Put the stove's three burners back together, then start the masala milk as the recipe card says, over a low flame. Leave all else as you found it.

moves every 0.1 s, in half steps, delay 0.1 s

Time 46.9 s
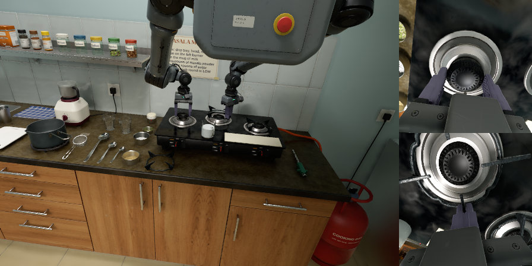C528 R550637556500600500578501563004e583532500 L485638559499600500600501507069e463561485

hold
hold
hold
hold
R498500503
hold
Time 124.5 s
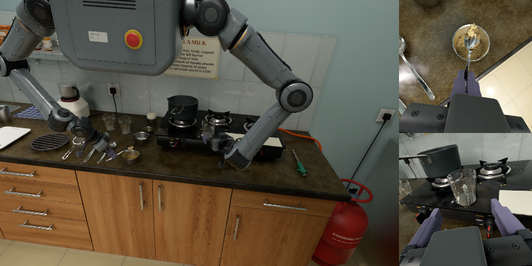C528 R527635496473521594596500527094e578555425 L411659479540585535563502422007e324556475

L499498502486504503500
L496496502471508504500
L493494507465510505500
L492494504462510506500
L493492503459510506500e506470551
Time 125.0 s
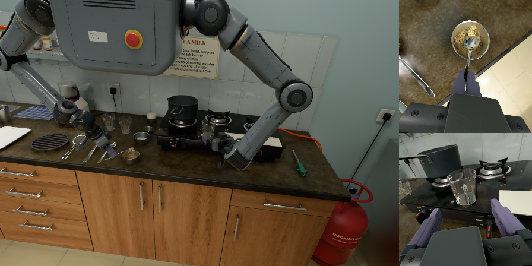C528 R527635496473521594596500527094e578555425 L410659480539590518559491420007e321550480

L492492504458510508500
L495490507450506512500
L499490504445500516500
L504490508443494519500
L505492511442494521500
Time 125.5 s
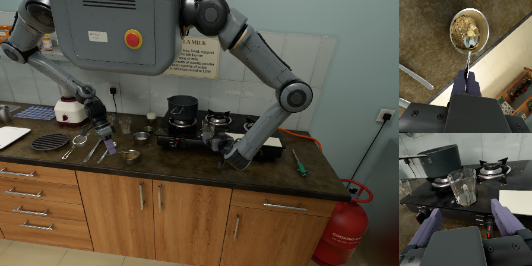C528 R527635496473521594596500527094e578555425 L409657480532592477557462427007e327546495

L507496515449496518500e576518562
L507500515458496515500
L505506511470498511500
L503510507484500506500
L501510503
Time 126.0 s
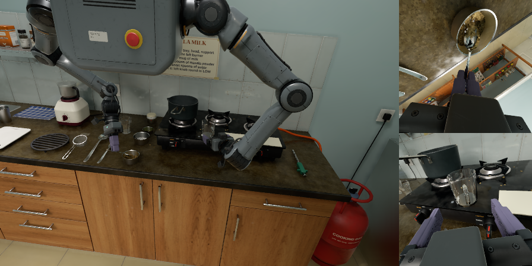C528 R527635496473521594596500527094e578555425 L411657484520578440567445451007e346552509

L501510503504500498500
L501508503511500498500
L501506503514500497500
L503506502514498497500
L503504502513498499500
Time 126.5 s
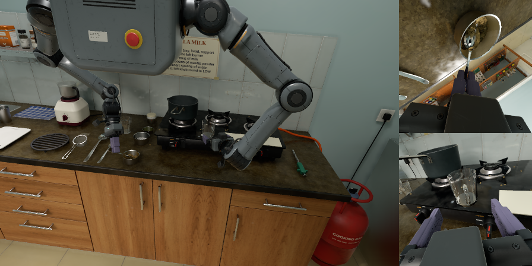C528 R527635496473521594596500527094e578555425 L411659485521581446566447447007e344552507

L503504502514496500500
L504504501513496502500
L506504499513496502500
L506504502513496502500
L505502503512496501500
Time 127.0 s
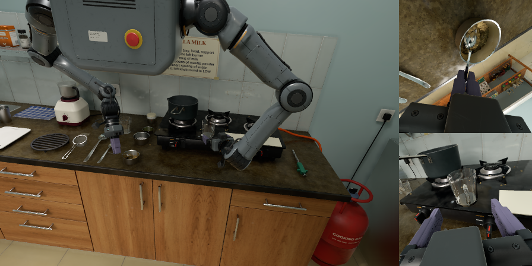C528 R527635496473521594596500527094e578555425 L412660485522587456568454443007e341551505

L503502502511498498500
L499502502512502496500
L496502499513506492500
L494502501514508490500
L494502501517508490500
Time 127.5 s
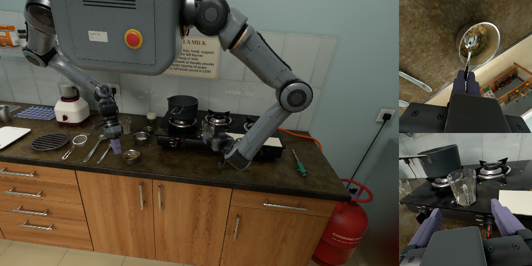C528 R527635496473521594596500527094e578555425 L412661485524591466567459438007e337551502

L494502501521508488500
L494504501523508487500e471488478
L494506498526510487500
L497506501532512485500
L497510498539510486500
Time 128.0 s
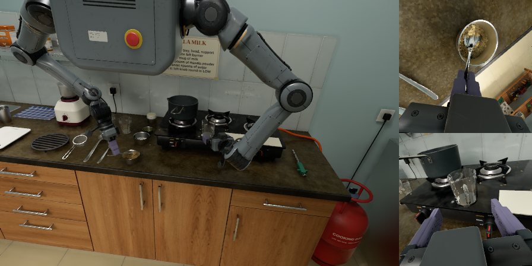C528 R527635496473521594596500527094e578555425 L411662486533593485555468423007e328548494

L496510495543508486500
L496506495545506487500
L497500493544504489500
L497484486538498490500
L496472481529494493500
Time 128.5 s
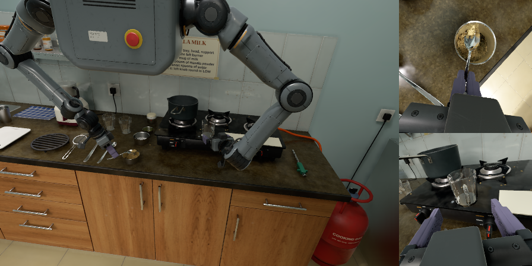C528 R527635496473521594596500527094e578555425 L410663484544588519548495412007e322551481

L496480485515494496500
hold
hold
hold
hold
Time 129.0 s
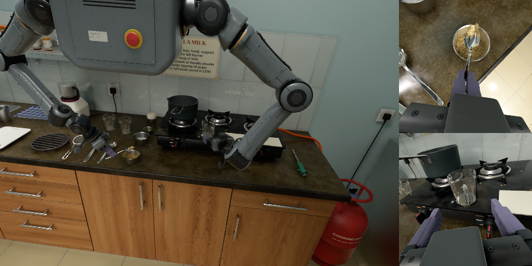C528 R527635496473521594596500527094e578555425 L409660482545584529551502414007e321551478

hold
L518496481481464496500e510516500
L537494460458426493500e520534492
L549492446449412494500e524540483
L545490449447414493500e522532486
